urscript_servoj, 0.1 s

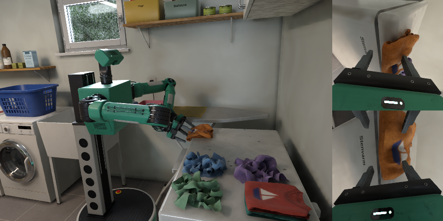R joints 89 10 -115 119 -164 85 23, 535 70 4, 84 23 -49, 48 12 87, 76. L joints 91 55 -122 134 -1 -56 8, 541 171 0, 81 -30 -50, 47 -18 86, 76. Torso joints 554. Base. Camera 762 -1286 551, -24 93 -26, 97 24 -6
servoj([1.5557, 0.1815, -2.0151, 2.0826, -2.8695, 1.4779, 0.3943]) # right
rq_move(79) # right
servoj([1.5831, 0.9583, -2.1363, 2.3395, -0.0183, -0.9842, 0.1409]) # left
rq_move(78) # left
set_torso([0.554])
set_base([0.000, 0.000, 0.0000])

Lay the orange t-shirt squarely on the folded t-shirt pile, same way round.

servoj([1.5599, 0.1836, -2.0086, 2.0502, -2.8621, 1.4442, 0.3797]) # right
servoj([1.5886, 0.9403, -2.1244, 2.3071, 0.0043, -0.9658, 0.1369]) # left
